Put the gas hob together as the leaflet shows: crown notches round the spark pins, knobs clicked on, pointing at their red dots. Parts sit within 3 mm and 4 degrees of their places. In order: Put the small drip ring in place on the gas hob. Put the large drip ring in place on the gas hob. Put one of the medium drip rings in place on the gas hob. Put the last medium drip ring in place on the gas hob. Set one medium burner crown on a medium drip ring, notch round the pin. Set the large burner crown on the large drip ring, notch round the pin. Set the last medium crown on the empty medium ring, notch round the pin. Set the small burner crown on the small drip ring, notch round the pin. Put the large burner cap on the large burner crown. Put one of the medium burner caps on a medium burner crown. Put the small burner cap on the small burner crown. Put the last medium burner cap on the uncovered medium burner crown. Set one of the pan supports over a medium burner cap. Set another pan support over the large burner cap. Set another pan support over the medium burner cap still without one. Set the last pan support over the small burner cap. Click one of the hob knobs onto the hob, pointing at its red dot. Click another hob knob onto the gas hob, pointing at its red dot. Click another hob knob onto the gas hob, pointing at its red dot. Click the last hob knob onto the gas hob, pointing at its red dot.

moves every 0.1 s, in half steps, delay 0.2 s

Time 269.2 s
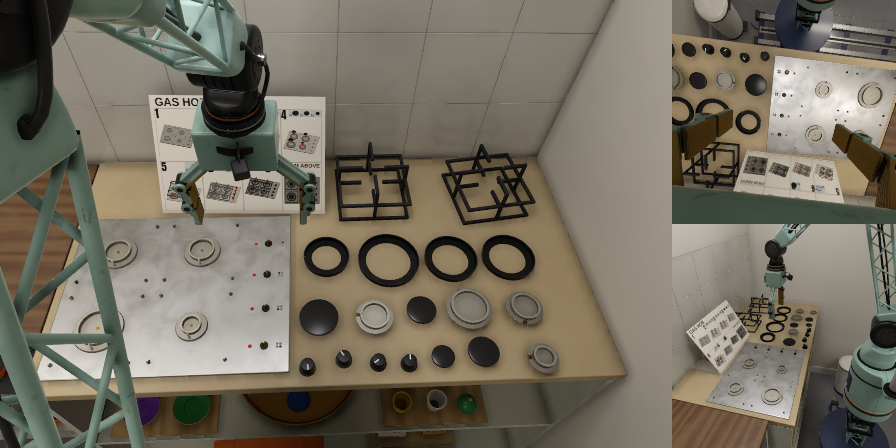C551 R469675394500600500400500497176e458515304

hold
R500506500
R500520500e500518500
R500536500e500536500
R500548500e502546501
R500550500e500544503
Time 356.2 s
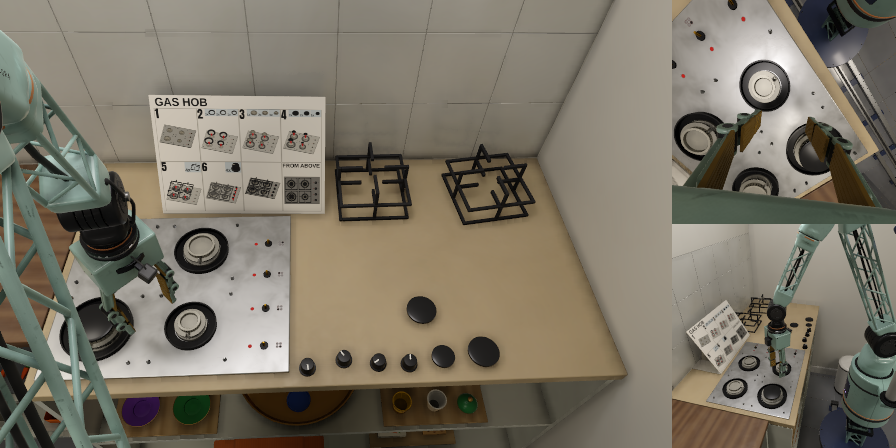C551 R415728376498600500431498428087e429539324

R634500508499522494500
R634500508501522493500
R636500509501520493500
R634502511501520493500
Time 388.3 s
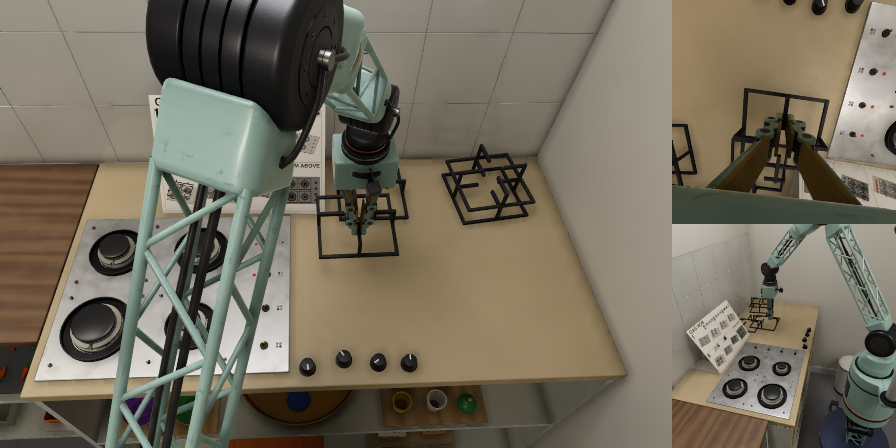C551 R518715422502600502400502494007e485550339

R364498485499502504500
R361498491
R360496495499500504500
R361496498
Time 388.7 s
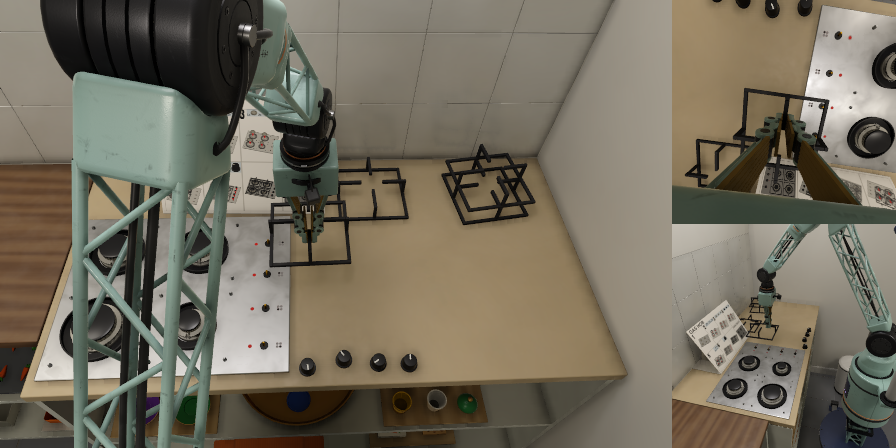C551 R490715417502600501400502494007e470545336

R362496499
R364498498
R362498497
R362496497
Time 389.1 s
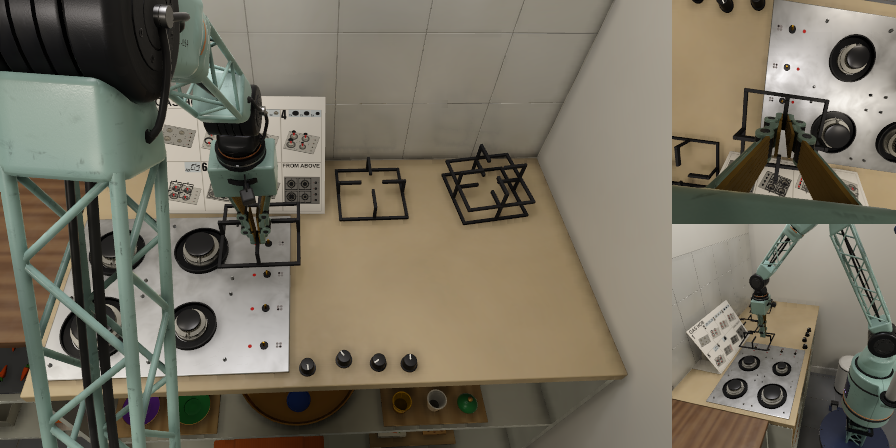C551 R462715415502600500400502495007e456544336

R359496497
R361498498
R361498498
R359498497501500506500
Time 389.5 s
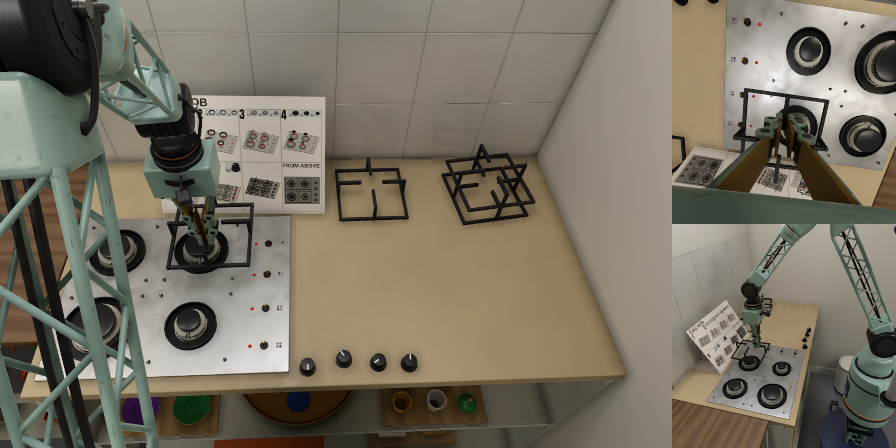C551 R434715414502600500400502495007e441543335

R359502497
R361512498
R366522498
R383534499
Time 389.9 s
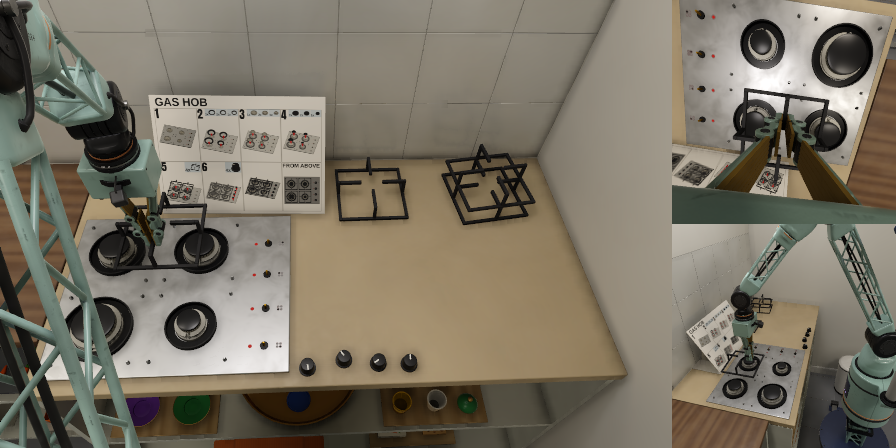C551 R405715413502600500400502495007e427545335

R408546498
R443544499
R473532501
R492516501
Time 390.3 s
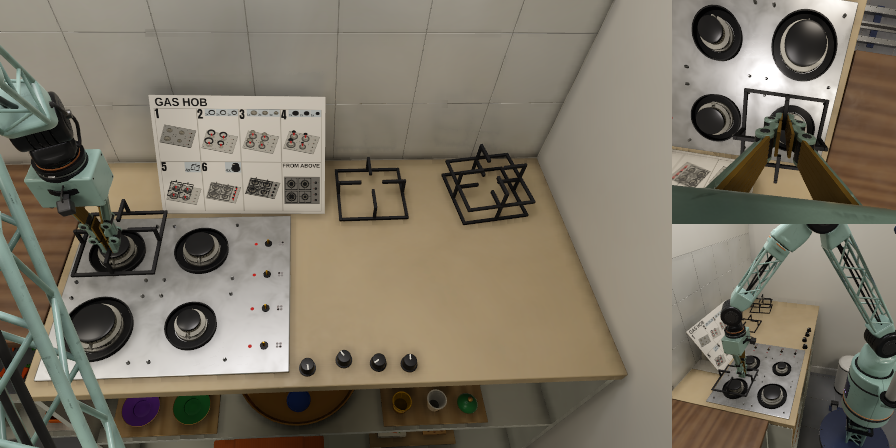C551 R382723412502600499400502495007e413551339

hold
hold
hold
hold
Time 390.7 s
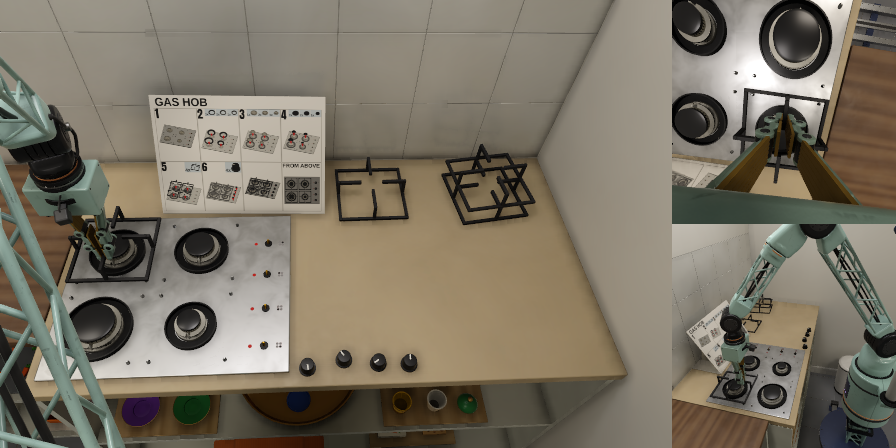C551 R378728412500600499400500495007e411554342

R499504502
R499512502503500500500
R500518500
R500516500
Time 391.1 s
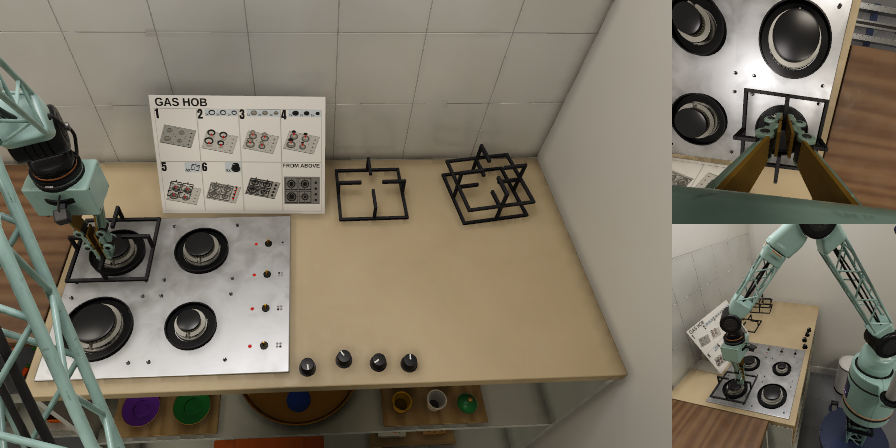C551 R378728412500600499400500495007e410554342

R500514500
R498512499
hold
hold
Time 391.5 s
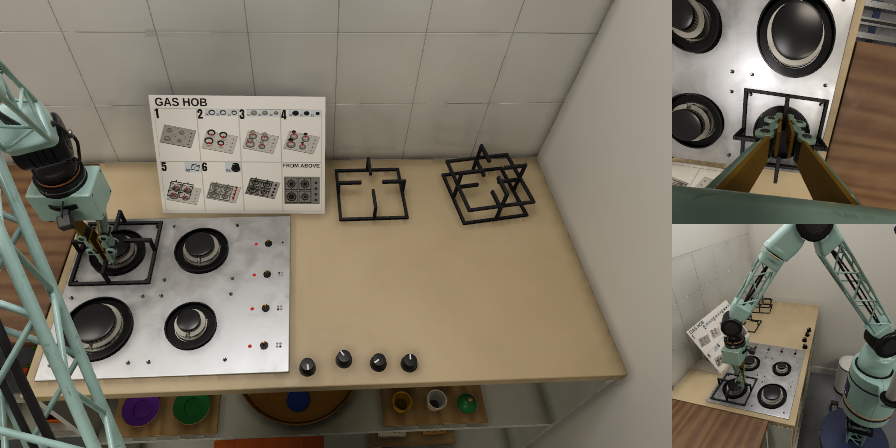C551 R378732412500600500400500495007e409556345

hold
R500502500500500500517
hold
hold
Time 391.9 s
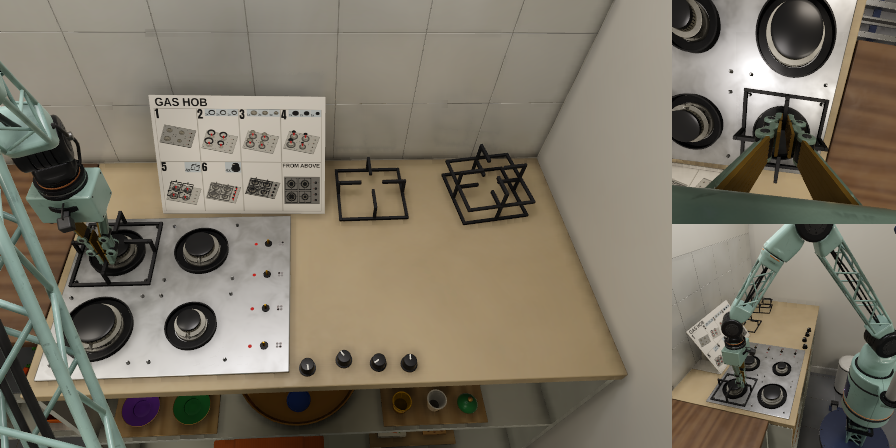C551 R378733412500600500400500495007e409556345

hold
hold
R500496500
R500486500
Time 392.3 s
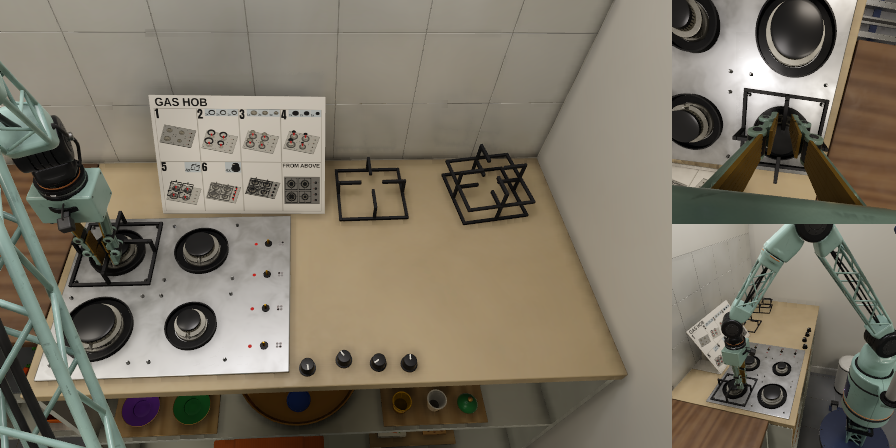C551 R378733412500600500400500495024e409556345

R503476500500500500518
R509464502
R522456508
R554458519
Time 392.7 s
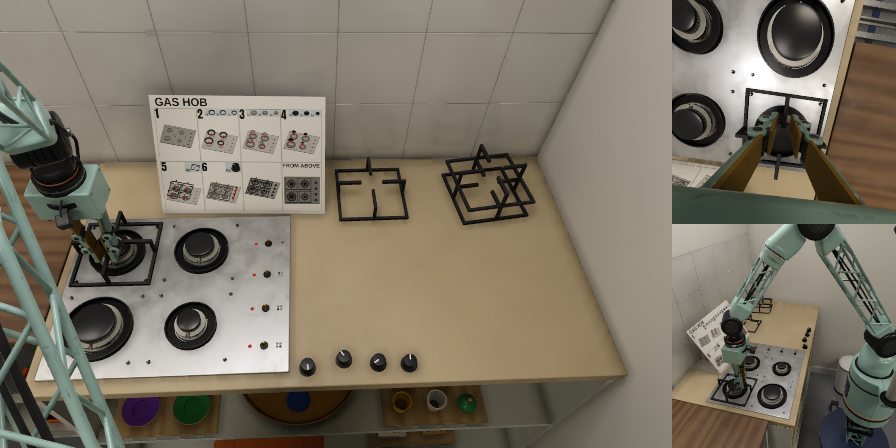C551 R378730412500600501400500495028e409555343

R586470531
R610480537
R620488540
R624494541
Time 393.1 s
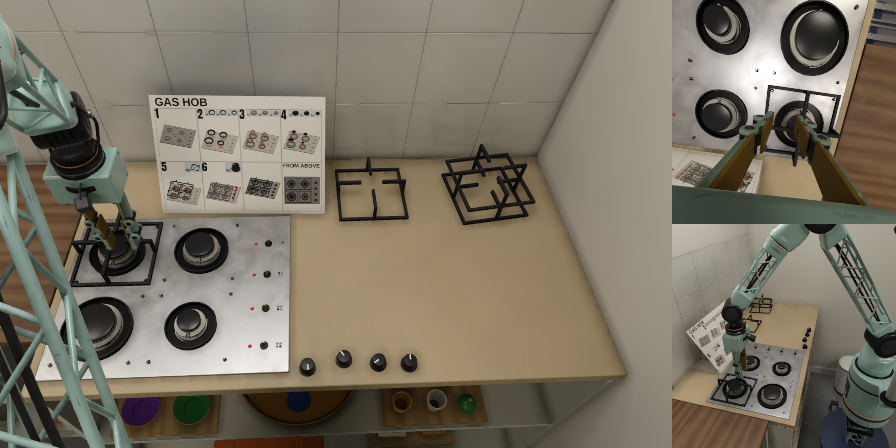C551 R392722417500600501400500495042e417551341

R625498544
R624500541
R626502543
R626502543
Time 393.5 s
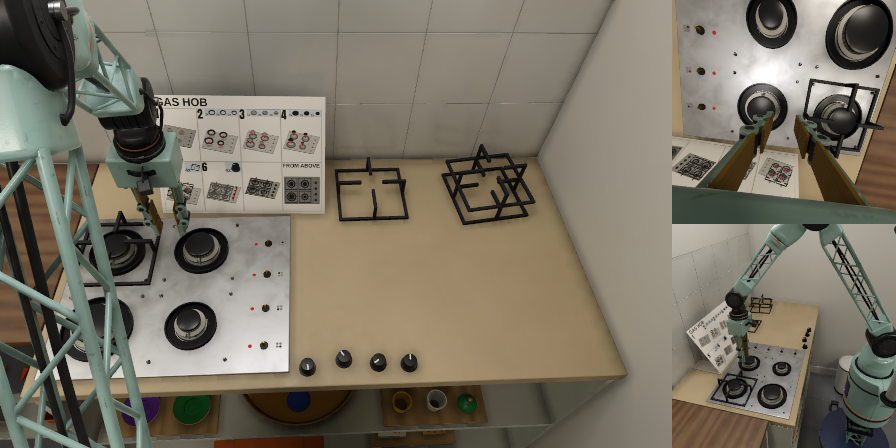C551 R417720426498600500400498495042e432551345

R626500543501498496500
R624500541
R626502543
R625502544
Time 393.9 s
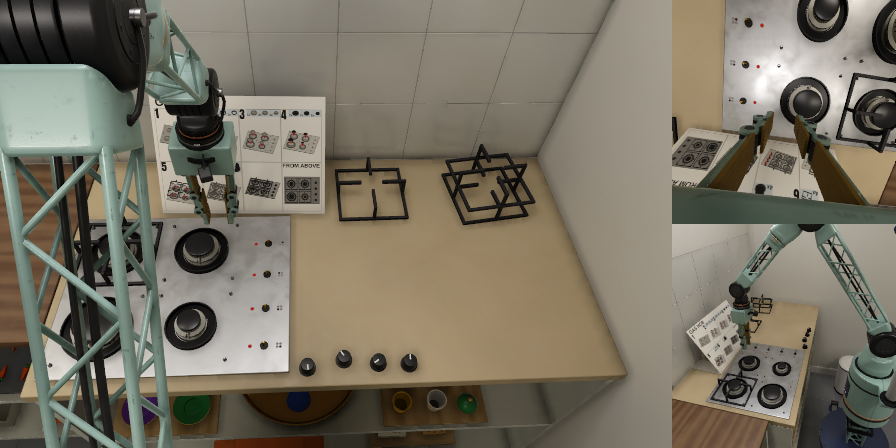C551 R444720435498600500400498494042e446553350

R625502544
R626500543
R626502543
R626500543
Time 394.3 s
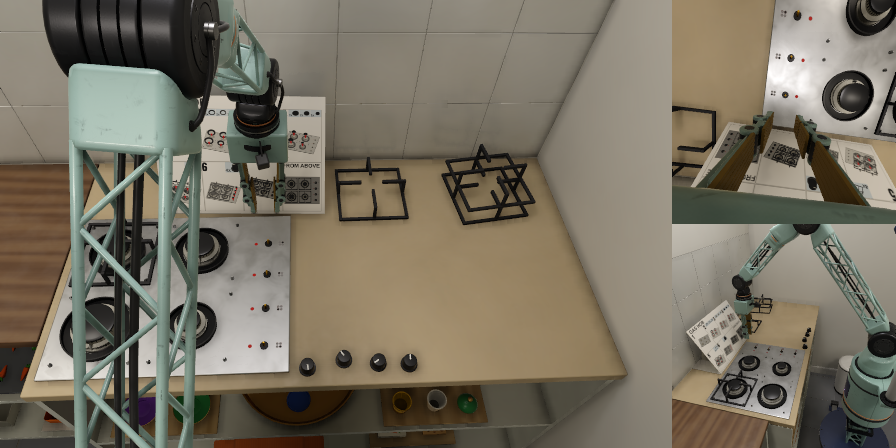C551 R470720444498600499400498494042e460558355

R625502544
R625502544
R625504544
R626506543
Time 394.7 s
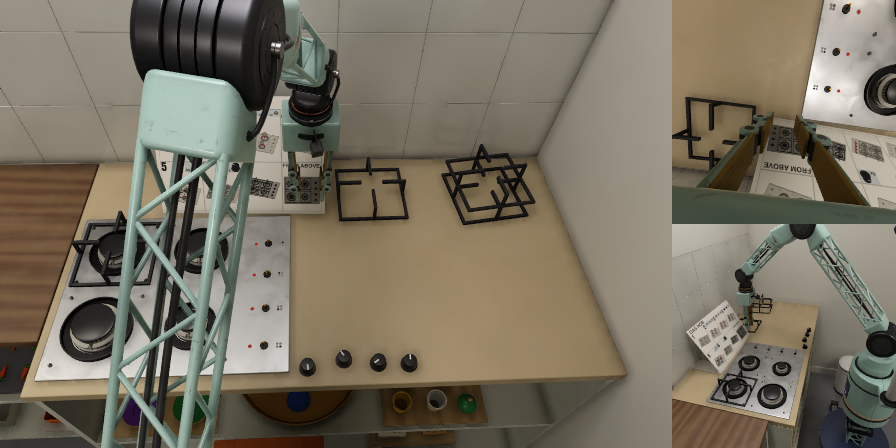C551 R496720453498600499400498494042e475564361

R623510543
R610514537
R594518534
R564520523
